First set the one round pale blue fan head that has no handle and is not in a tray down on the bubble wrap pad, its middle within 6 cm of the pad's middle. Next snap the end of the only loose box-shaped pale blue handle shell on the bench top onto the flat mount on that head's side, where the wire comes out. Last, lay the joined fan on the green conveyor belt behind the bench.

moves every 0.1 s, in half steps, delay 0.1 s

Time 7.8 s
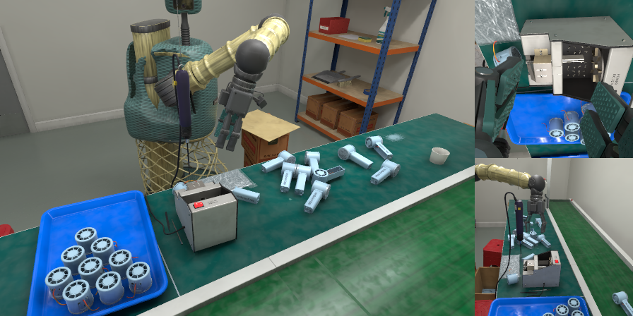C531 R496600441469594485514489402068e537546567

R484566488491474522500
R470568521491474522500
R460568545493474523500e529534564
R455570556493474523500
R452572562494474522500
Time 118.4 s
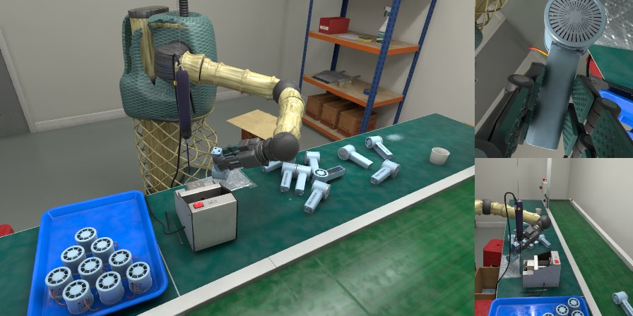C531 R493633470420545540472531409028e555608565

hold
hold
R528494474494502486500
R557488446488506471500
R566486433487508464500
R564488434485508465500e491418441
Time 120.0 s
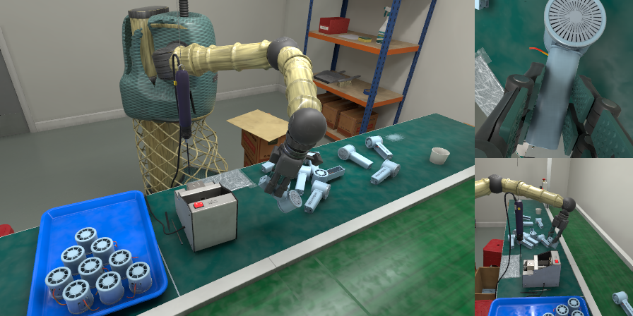C531 R534629427483595526476521405028e543561532

R544526442484508464500
R542528441485508465500
R542526441485508465500
R541526443484508464500
R541526443482508463500
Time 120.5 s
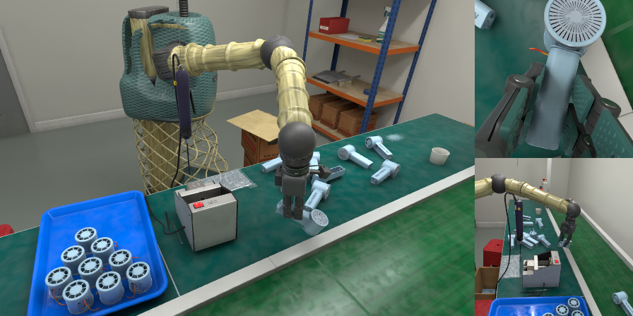C531 R545636411515598514475517405028e537558522

R544526442484508464500
R541526443486508468500
R538528446487506470500
R537530453489506474500
R533530457490506481500
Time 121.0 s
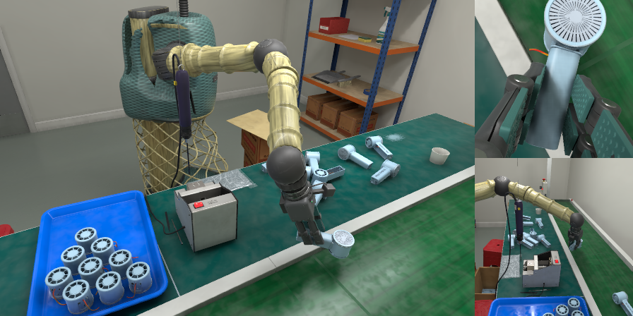C531 R556644396543590501474513404028e530559512

R533530463492504485500
R528528466494502486500
R521524473495502490500
R513514482497502495500
R510504495
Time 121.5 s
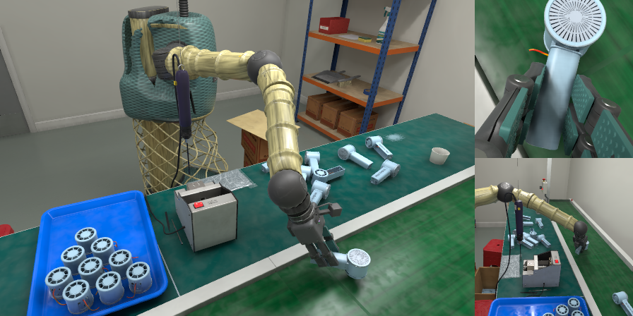C531 R564652387553585495472512405028e525567504

R501500501
R499498501499500499500
hold
hold
hold
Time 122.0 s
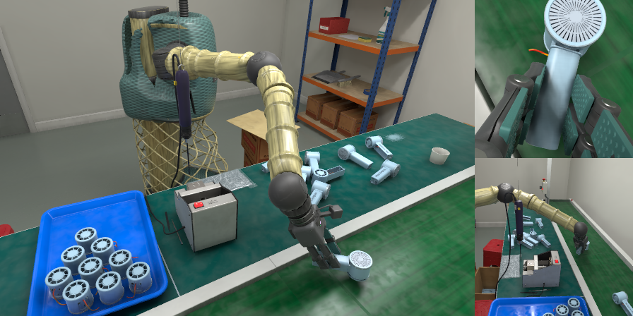C531 R564652386554584494472511405028e525567503

R500502500
R498506496
R497510495
R497508495
R498506496
R498506496
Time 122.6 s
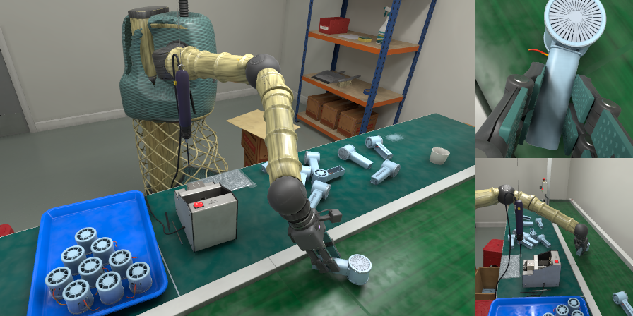C531 R564654385554584494472511405028e524569502

R498506496
R498506496
R499504499
R499502499
hold
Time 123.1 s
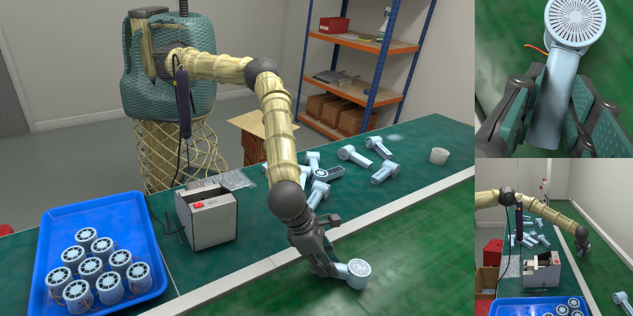C531 R564657384554584494472511405028e523571501

hold
hold
R500500503
hold
R499500501
R499500501
